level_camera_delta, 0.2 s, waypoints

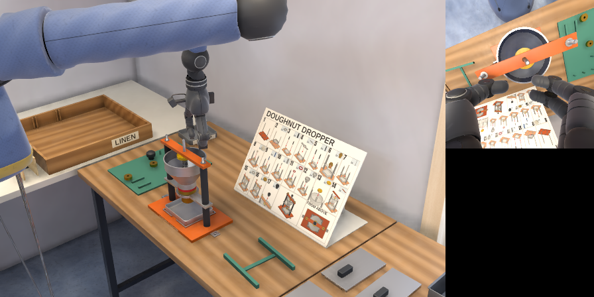R -98 770 1463, -2 100 3, -25 -3 97, 38, tips 0 -31 159, 15 30 161, -15 29 160. Base. Camera 1036, -2 48 88, 100 3 0

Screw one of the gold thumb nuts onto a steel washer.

R482512538500481500499t500500500i500500500m500500500 B500500500
